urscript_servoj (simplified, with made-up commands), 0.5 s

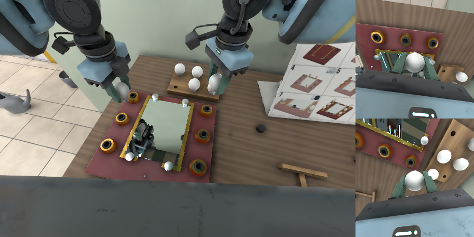R joints 136 28 -95 100 -77 89 -42, 499 -99 949, 0 0 -100, 92 40 0, 42. L joints 139 42 -99 113 102 -88 142, 467 175 938, 1 1 -100, 95 -31 1, 43. Torso joints 345. Base. Camera 203 2 1230, 52 2 -85, 4 -100 0
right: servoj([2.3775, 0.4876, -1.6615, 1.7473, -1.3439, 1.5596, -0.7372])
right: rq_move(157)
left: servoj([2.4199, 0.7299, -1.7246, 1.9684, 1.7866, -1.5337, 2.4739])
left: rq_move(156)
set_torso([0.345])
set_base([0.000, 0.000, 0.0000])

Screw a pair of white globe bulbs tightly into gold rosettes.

right: servoj([2.3350, 0.4929, -1.6144, 2.1014, -1.3797, 1.5239, -1.2644])
right: rq_move(180)
left: servoj([2.3791, 0.8485, -1.7699, 2.1070, 1.7133, -1.4866, 2.6023])
left: rq_move(179)
set_base([0.000, 0.000, -0.0001])
